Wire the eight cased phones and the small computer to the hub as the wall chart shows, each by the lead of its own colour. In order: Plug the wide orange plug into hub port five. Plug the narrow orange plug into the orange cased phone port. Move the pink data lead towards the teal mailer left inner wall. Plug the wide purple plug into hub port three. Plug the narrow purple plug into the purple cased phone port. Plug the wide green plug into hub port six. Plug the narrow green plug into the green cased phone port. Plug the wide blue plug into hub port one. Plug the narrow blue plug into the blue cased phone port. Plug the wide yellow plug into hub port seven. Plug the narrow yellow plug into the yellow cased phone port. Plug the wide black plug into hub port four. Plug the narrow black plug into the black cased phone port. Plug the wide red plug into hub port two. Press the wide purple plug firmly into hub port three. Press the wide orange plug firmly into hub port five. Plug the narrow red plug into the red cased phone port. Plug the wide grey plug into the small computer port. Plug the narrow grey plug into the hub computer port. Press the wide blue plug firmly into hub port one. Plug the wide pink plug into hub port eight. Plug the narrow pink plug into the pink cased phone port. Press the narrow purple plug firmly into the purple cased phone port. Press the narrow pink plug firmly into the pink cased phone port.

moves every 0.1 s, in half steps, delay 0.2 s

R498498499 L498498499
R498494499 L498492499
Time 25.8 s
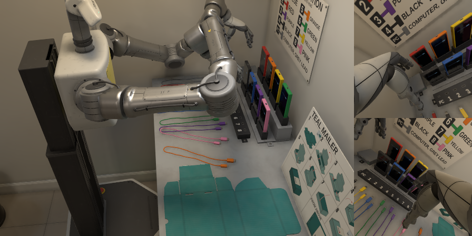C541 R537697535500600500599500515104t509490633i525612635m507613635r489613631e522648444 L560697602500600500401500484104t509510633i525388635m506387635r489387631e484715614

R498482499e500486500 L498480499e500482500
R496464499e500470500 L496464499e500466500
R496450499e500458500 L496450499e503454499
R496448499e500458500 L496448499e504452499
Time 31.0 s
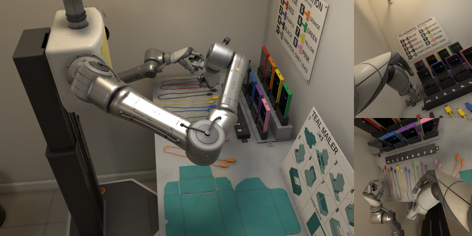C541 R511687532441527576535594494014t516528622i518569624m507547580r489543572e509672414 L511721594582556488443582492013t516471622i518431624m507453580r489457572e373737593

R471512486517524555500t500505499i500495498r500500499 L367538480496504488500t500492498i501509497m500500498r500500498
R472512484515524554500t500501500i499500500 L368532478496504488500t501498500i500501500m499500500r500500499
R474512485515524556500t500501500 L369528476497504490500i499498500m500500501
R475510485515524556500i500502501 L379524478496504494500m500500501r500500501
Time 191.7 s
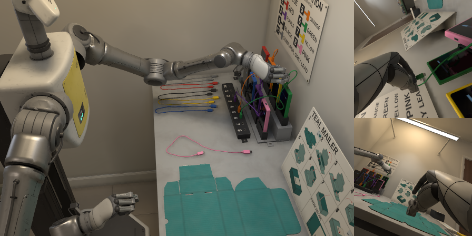C541 R456734413581545538548412502009t517533622i518568624m507547581r489544571e396688322 L597685518598517506493504600000t519456622i520442623m507452568r489454560e467703561

Lt504467478
Lt504467478
Lt504467478
Lt504467478
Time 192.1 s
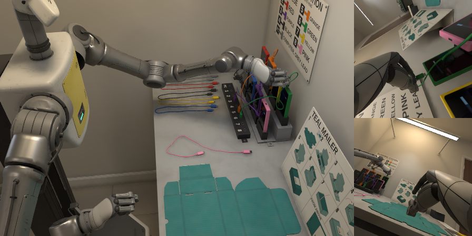C541 R456734413581545538548412502009t517533622i518568624m507547581r489544571e396688322 L598688518599515508492504600000t519456622i520442623m507452568r489454560e466705559

Lt504467478
L497498501t504467478
Lt504467478
Lt504467478
Lt504467478
Lt504467478
Lt504467478
Lt504467478
Lt504467478
Lt504467478
Lt504467478
Lt504467478
Lt504467478
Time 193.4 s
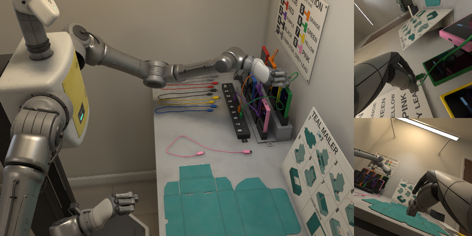C541 R456734413581545538548412502009t517533622i518568624m507547581r489544571e397688322 L598688518599515508492504600000t519456622i520442623m507452568r489454560e466705559

Lt504467478
Lt504467478
Lt504467478
Lt505467478
Lt505467478
Lt505467478
Lt505467478
Lt505467478
Lt505467478
Lt505467478
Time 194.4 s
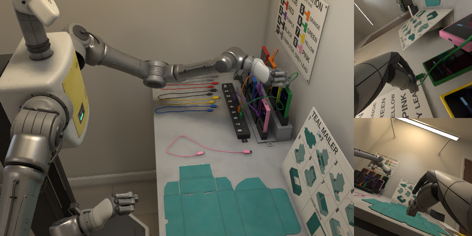C541 R456734413581545538548412502009t517533622i518568624m507547581r489544571e397688322 L598688518599515508492504600000t519456622i520442623m507452568r489454560e466705559

Lt505467478
Lt505467478
Lt505467478
Lt505467478
Lt505467478
Lt505467478
Lt505467478
Lt505467478
Lt505467478
Lt505467478
Lt505467478
Lt505467478
Lt505467478
Lt505467478
Lt505467478
Lt505467478
Lt505467478
Lt505467478
Lt505467478
Lt505467478
Lt505467478
Lt505467478
Lt505467478
Lt505467478
Lt505467478
Lt505467478
Lt505467478
Lt505467478
Lt505467478
Lt505467478
Lt505467478
Lt505467478
Lt505467478
Lt505467478
Lt505467478
Lt505467478
Lt505467478
Lt505467478
Lt505467478
Lt505467478
Lt505467478
Lt505467478
Lt505467478
Lt505467478
Lt505467478
Lt505467478
Lt505467478
Lt505467478
Lt505467478
Lt505467478
Lt505467478
Lt505467478
Lt505467478
Lt505467478
Lt505467478
Lt505467478
Lt505467478
Lt505467478
Lt505467478
Lt505467478
Lt505467478
Lt505467478
Lt505467478
Lt505467478
Lt505467478
Lt505467478
Lt505467478
Lt505467478
Lt505467478
Lt505467478
Lt505467478
L497498501498496499500t505467478
L497502501495486497500t505467478
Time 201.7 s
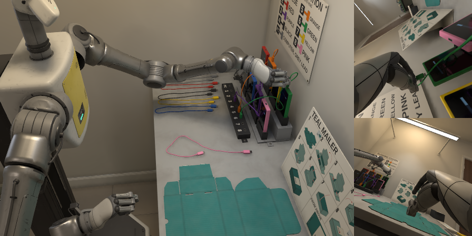C541 R456734413581545538548412502009t517533622i518568624m507547581r489544571e397688322 L598688518599515508492504600000t519456622i520442623m507452568r489454560e466705559

L497506501492480498500t505467478
L497508501495486497500t505467478
L497506501498494499500t505467478
Lt505467478
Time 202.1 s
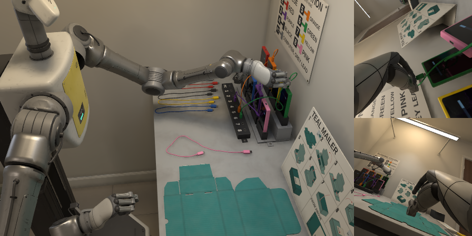C541 R456734413581545538548412502009t517533622i518568624m507547581r489544571e396688322 L598689518598515516482508598000t519456622i520442623m507452568r489454560e465710551

Lt505467478
L498502504t505467478
Lt505467478
L497504501t505467478
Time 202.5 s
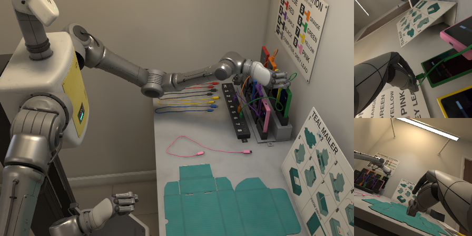C541 R456734413581545538548412502009t517533622i518568624m507547581r489544571e397688322 L598689519597515517481508598000t519455622i520442623m507452568r489454560e465711550

L497508501t505467478
L496512503t505467478
L496514503t505467478
L499516502t505467478
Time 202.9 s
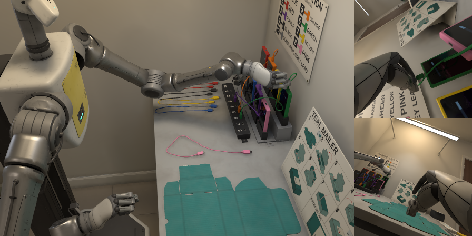C541 R456734413581544538547412502009t517533622i518568624m507547581r489544571e397688322 L598690519597514517481508598000t519456622i520442623m507452568r489454560e464711550

L499518502t505467478
L499516502t505467478
Lt505467478
Lt505467478
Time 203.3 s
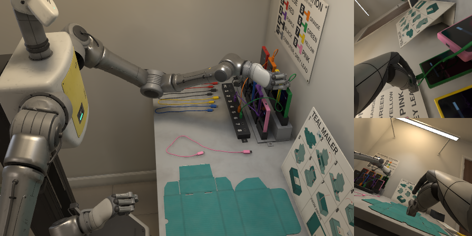C541 R456734413581544538547412502009t517533622i518568624m507547581r489544571e397688322 L598691519598514517481508598000t519456622i520442623m507452568r489454560e464711550

Lt505467478
Lt505467478
R499494502 L499514502t504468479i507530476
R497480501501500498500 L496506503t502479488i504520486m500500502r500501503
R497476501502500496500 L495500502t500498497i501502497m500501505r500503507
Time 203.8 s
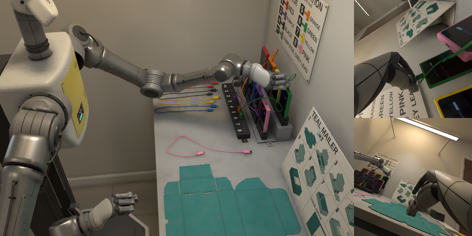C541 R456734413581544538547412502009t517533622i518568624m507547581r489544571e397688322 L598691519598514517481508598000t519456622i520442623m507452568r489454560e464711550

R497498501501500498500 Lt499510500i499491501m499501511r500502507
R497518501497500501500 Lt498511500i498490501r500501506
R496516503 Lt498512501i498489502m500502505r500500505
Lt499505501i499496501m500500502
